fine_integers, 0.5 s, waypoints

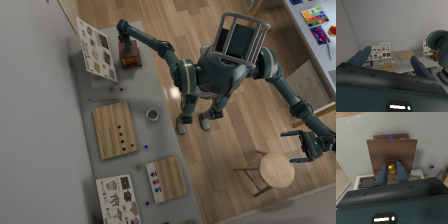R -386 -498 178, 0 1 -100, 98 20 0, 25. L 503 140 578, -9 -99 -7, -97 11 -24, 110. Base. Camera 561 -428 1571, -29 8 -95, 18 98 3
-38550,-49844,17799,-19831,-24314,-71,2537,50309,14023,57758,10486,-14768,12793,11000,0,0,0

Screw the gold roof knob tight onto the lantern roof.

-38549,-49843,17600,-20701,-23573,-46,4620,50275,13997,57756,10485,-14770,12795,11000,0,14,-4
